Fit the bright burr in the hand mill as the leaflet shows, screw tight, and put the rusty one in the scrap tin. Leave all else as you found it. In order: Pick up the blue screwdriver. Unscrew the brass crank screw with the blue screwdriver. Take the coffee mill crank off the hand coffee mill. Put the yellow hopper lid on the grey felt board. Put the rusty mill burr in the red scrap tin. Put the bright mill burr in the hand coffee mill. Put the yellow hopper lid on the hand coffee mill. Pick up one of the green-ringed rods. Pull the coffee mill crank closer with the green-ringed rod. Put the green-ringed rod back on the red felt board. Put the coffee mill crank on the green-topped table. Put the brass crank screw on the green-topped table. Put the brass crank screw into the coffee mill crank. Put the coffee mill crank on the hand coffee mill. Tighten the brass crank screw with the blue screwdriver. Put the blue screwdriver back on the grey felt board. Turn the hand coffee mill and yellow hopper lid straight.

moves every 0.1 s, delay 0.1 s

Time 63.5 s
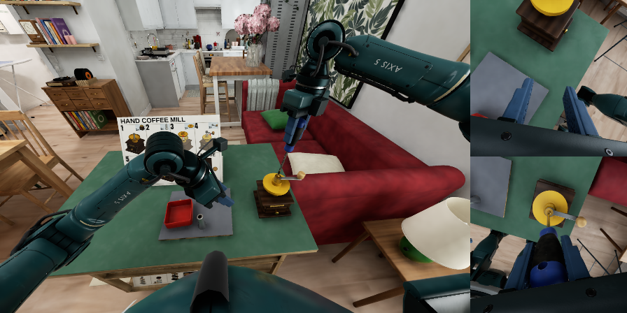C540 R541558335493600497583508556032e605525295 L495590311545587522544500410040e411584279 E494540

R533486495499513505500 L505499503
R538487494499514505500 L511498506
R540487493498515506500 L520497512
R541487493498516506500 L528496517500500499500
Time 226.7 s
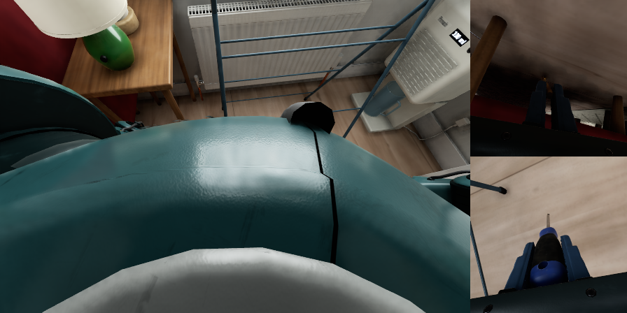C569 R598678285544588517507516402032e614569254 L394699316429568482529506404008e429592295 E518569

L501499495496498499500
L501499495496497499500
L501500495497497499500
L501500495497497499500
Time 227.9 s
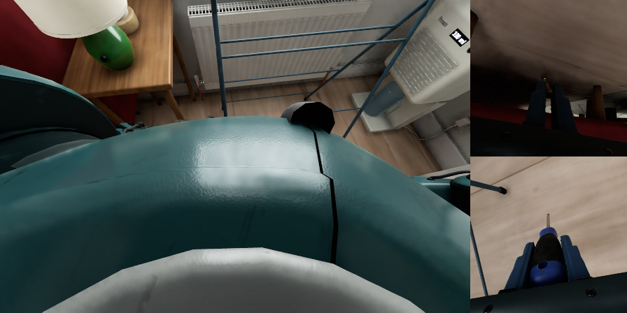C569 R598678285544588517507516402032e614569254 L396698310434568468538494408008e430593295 E518569

hold
hold
hold
L498497501499500499500
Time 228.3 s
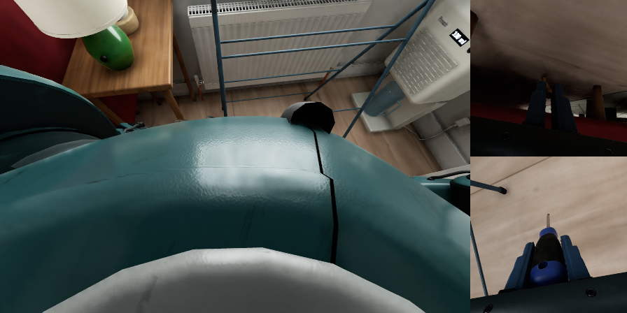C569 R598678285544588517507516402032e614569254 L396698310434568468538494408008e430593295 E518569

L495493502499499497500
L492488504499499494500
L492486505499498492500
L491485505498498492500
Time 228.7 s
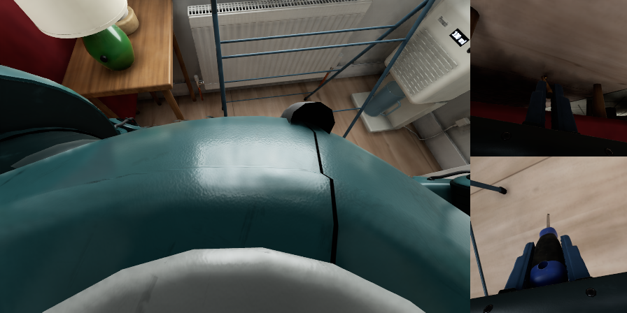C569 R598678285544588517507516402032e614569254 L393695311439572467538491408008e418587298 E518569

L491487505498498493500
L491489505500496495500
L493492505503493497500
L494495504506489501500
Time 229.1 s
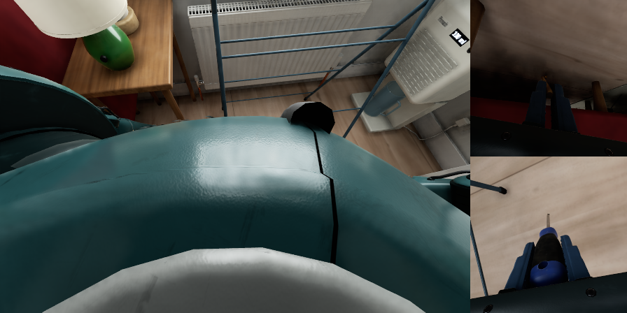C569 R598678285544588517507516402032e614569254 L390690313447577464542486410008e410581299 E518569

L496498503507486504500
L497500502507485506500
L498501502507486506500
L498502501507487506500
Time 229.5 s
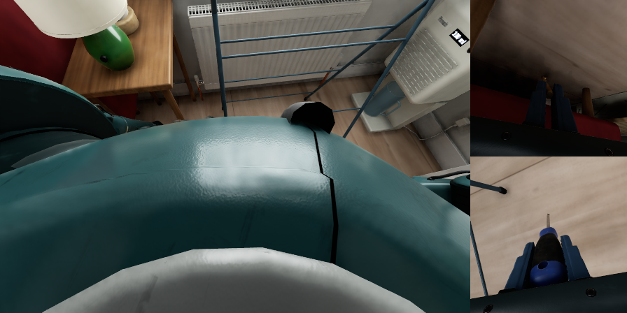C569 R598678284544588517507516402032e614569254 L388689315450578461559498420008e411581299 E518569

L499502501506488506500
L500502501505489506500
L500501501506489506500
L499500500507488508500
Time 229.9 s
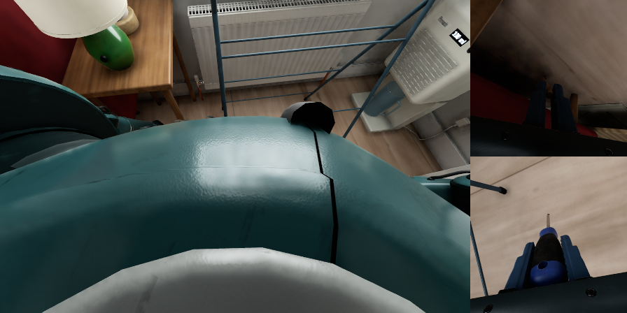C569 R598678284544588517507516402032e614569254 L388690315451577459572510432008e413583299 E518569

L498499500509487509500
L498499501510487510500
L497498501510488510500
L498499500509488510500
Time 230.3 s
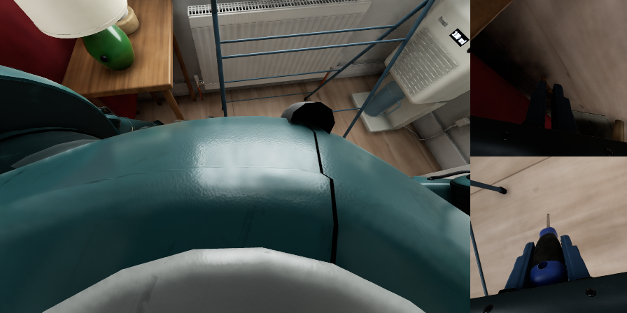C569 R598678285544588517507516402032e614569254 L387689315448576460581529449008e413583299 E518569

L497498500509487510500
L498498500509487509500
L497498500509488509500
L498499500506490507500
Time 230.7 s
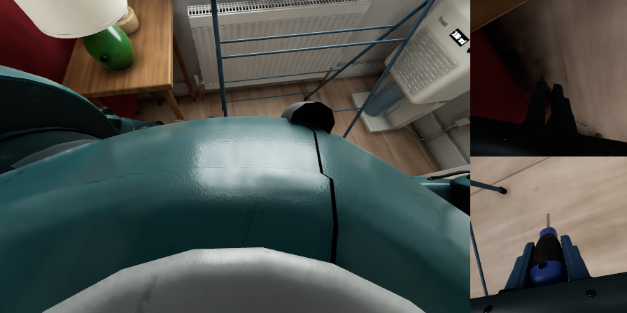C569 R598678285544588517507516402032e614569254 L386689315445574461583546469008e414583299 E518569

L500500499503492504500
L501500499501493501500
L501500499500494500500
L502500498500494501500
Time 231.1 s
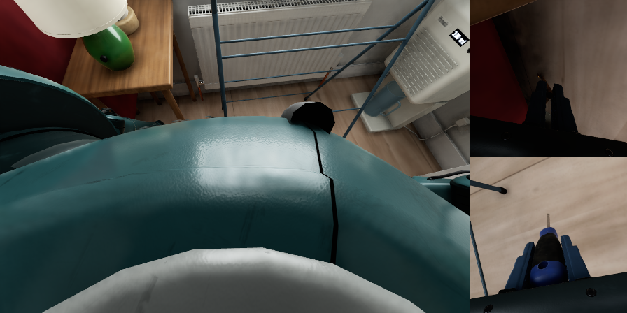C569 R598678285544588517507516402032e614569254 L386688315446573457584551481008e416585299 E518569

L502500498500494501500
L503500498501494501500
L503500498501494501500
L503501498500495501500
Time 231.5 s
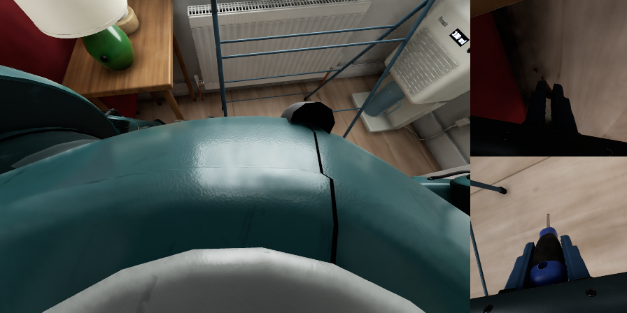C569 R598678285544588517507516402032e614569254 L387688314449572453584553489008e418586299 E518569

L504501498499496499500
L505501498498497497500
L504500498498498497500
L504500498498499497500
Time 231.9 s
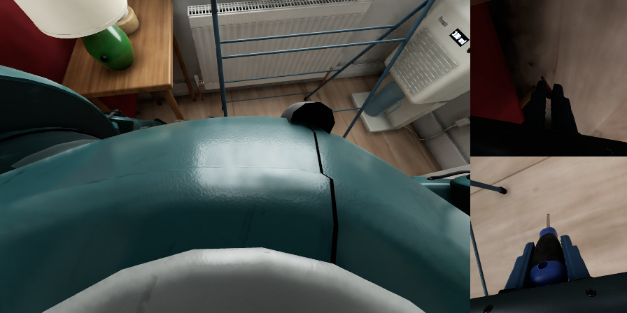C569 R598678285544588517507516402032e614569254 L388689313453573449586551493008e422587299 E518569

L503500499498499498500
L501500499499499499500
hold
L499500500
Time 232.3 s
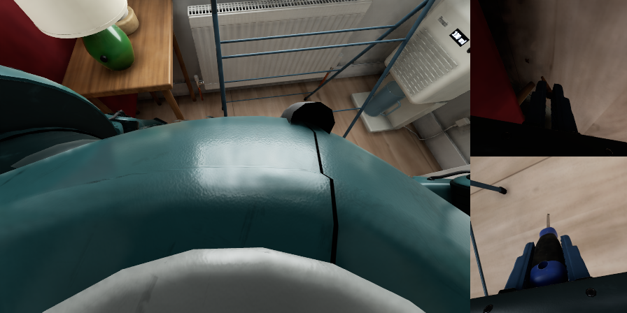C569 R598678284544588517507516402032e614569254 L389689313456573447587548494008e422587299 E518569

hold
hold
L499495501
L499490500
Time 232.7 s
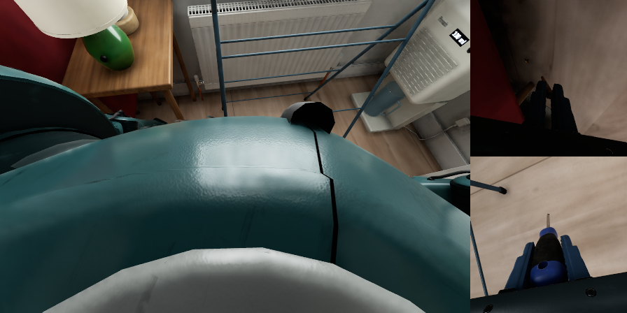C569 R598678284544588517507516402032e614569254 L389689313456573448587548494008e421587299 E518569

L499485500
L499483500500501501500
L494487502502503504500
L488494503503505507500
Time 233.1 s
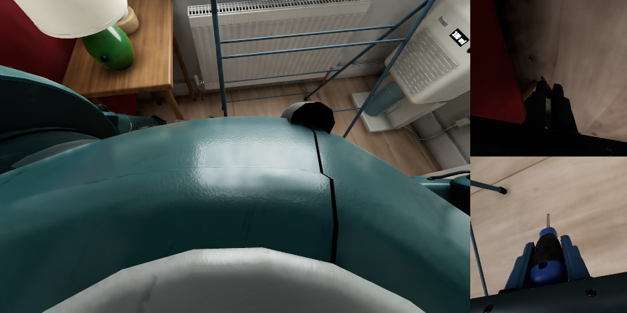C569 R598678285544588517507516402032e614569254 L389683313454573449587550493008e410580300 E518569

L483500504504508509500
L482505504505509510500
L486510503504507508500
L491514502502504505500
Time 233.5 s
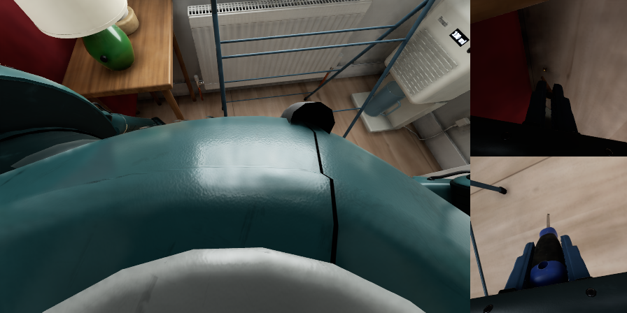C569 R598678285544588517507516402032e614569254 L382683315440569459578561487008e412582299 E518569

L496517501501502502500
L500517499500501500500
L502513497498500498500
L504507496497500495500
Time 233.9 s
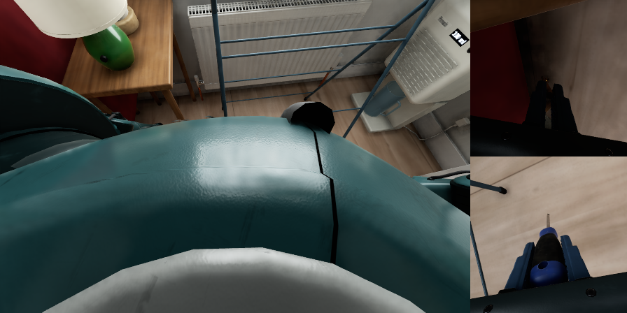C569 R598678284544588517507516402032e614569254 L381690315438567461577563486008e425590297 E518569

L505503495496500494500
L504501495495499494500
L505501495495499494500
L505500496496499494500
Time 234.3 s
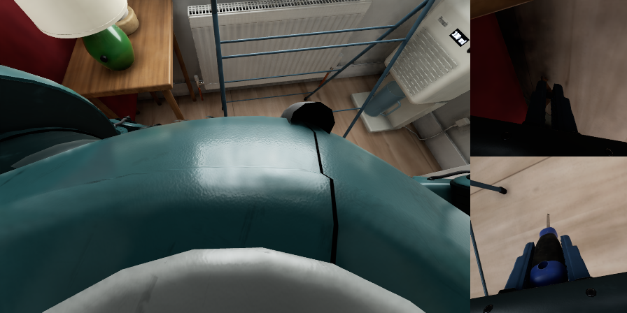C569 R598678285544588517507516402032e614569254 L382691313443570456582555483008e427591297 E518569

L504500496497499494500
L503500496497499494500
L504500496496500494500
L504500496496499494500
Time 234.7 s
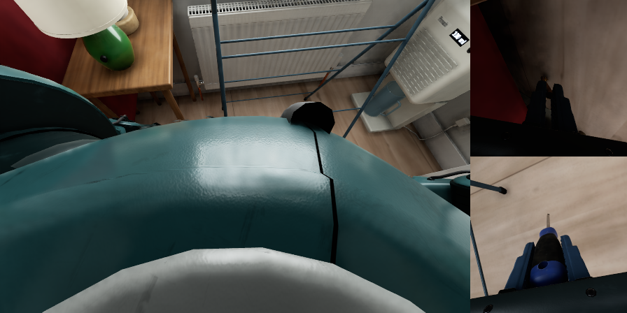C569 R598678285544588517507516402032e614569254 L384691311450572452586547481008e425590297 E518569

L503499496497499494500
L503499496497500494500
L502499497497500494500
L503500497498500495500
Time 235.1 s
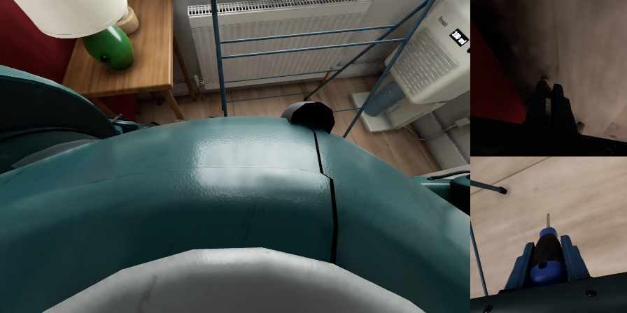C569 R598678285544588517507516402032e614569254 L385691309457574448590538479008e423589297 E518569

hold
hold
hold
L500497501500501497500
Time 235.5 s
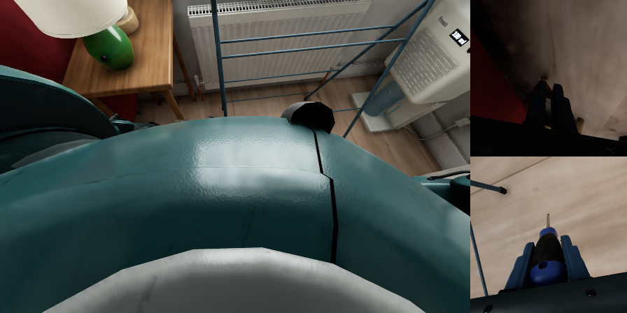C569 R598678285544588517507516402032e614569254 L386691309459574447591535479008e421588297 E518569

L500493500501502495500
L499490499501502493500
L501491498501501493500
L503495498500499495500
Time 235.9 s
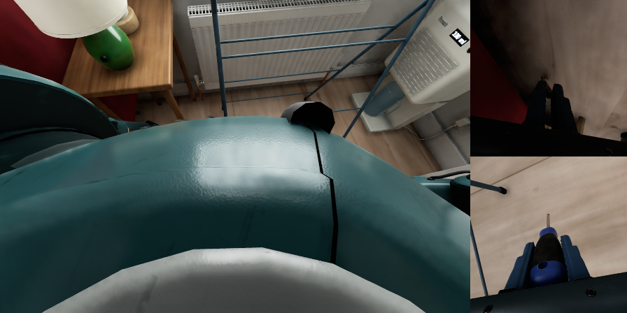C569 R598678285544588517507516402032e614569254 L386688309463578449593528476008e408582296 E518569

L504498497499497497500
L505500497499497497500
L504500498499497498500
L504500498499497498500
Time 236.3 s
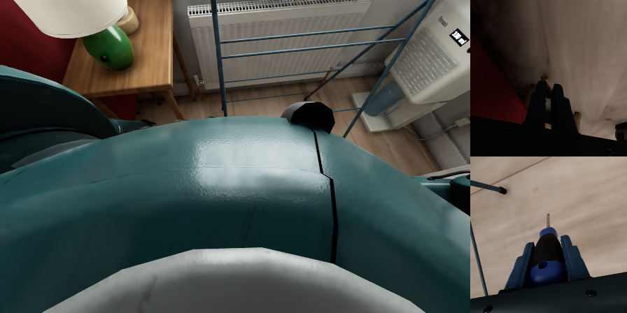C569 R598678285544588517507516402032e614569254 L388688308469579448595523479008e407581295 E518569

L505499498499497497500
L504499497499497497500
L504499497499497497500
L504501498499497498500
